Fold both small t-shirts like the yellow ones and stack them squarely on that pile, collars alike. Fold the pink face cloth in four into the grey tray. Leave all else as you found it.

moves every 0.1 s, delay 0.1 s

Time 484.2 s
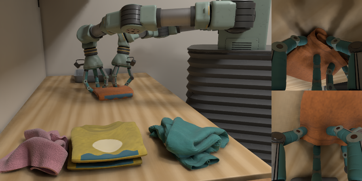C513 R479564543485598485402483491045t500469647i527515647m474516647e536499603 L456564533515599494491507599045t500531647i526485647m473485647e499489490

R501501500t500501500i498500500m501499500 Li498501500m501500500
Rt500508497i489494496m510494496 L502502499t500492497i488507495m511506496
R501502500t500515494i480489491m519489491 Lt500484494i479512490m520511491
Rt500518493i477487489m522487489 Lt500480492i476514487m524514487
R501500500t500510497i487493494m512493495 L502500500t500488496i486508493m515509493
R501499500t500502501i498498500m501499501 L502500500t500497501i496502500m506502499
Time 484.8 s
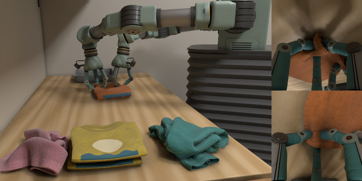C513 R479565543485598485402483491012t500483642i511507641m489506640e536499603 L456565533516599494491507599013t500517641i511494640m486493641e499490490

R501500500t500498503i502500503m497502504 Lt500501502i501499502m503499501
R501501500t500497503i503501503m496503504 L502501500t500502503i502498503m501499502
Ri503501503m496503503 Lt500502502i502498503m500499502
R501501500i503501502m497502502 L503502499t500503502i503498503m499498502
R501501500t500498501i503501502m497502502
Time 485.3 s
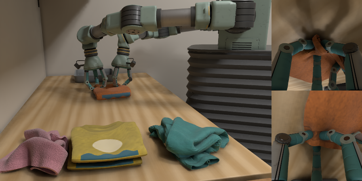C513 R479565543485598485402483491015t500483644i512508643m487507643e536500603 L456565533515599494491507599015t500517644i513493644m486493644e499490491

R501502500t500497502i504501502 Lt500503502
Rm497502502 Li501499501m498498502
Ri504501502 Lt500503502i502499501
hold
Rt500495502i505502502m496502501 L502502500t500505502i503498501m496497502
Rt500493502i507504502m494503501 Lt500507502i505496501m494496502
Rt500491502i508504502m493504501 Lt500508502i507496501m493495502
Rt500491502i508504502m493503501 Lt500508502i506496501m493495502
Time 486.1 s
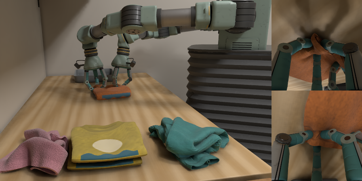C513 R479565543485598485402483491020t500483645i515509645m484510645e536500603 L456565533515599495491507599021t500518645i517490646m484492645e499490491

Rt500490503i507504502 Lt500509502m493495501
Rt500490503i507503501m495502501 Lt500509503
R502502500t500489503i506503501 Lt500509503i503498501m495496502
Rt500493503i502501501m498501501 Lt500505502i501500500m498498501
Rt500506498i487492495m513493495 Lt500493498i487507495m513507495
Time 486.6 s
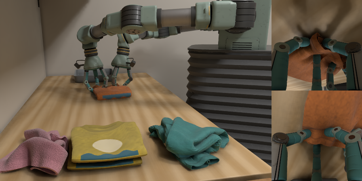C513 R479565543485598485402483491034t500478645i523514646m477513646e536500603 L456565533515599495491507599033t500523645i522488646m477487646e499490491

Rt500518492i472484485m527484485 Lt500483492i475515486m526515486
R501502500t500527485i464479473m536479474 Lt500476488i469518479m532518479
Rt500522488i472484479m526485480 L502500499t500479489i475515481m527515481
R501499500t500516492i478487485m519490487 L502500499t500484492i478512485m524512484
R502500500t500513494i481489488m516491490 Lt500486493i480510487m521511486
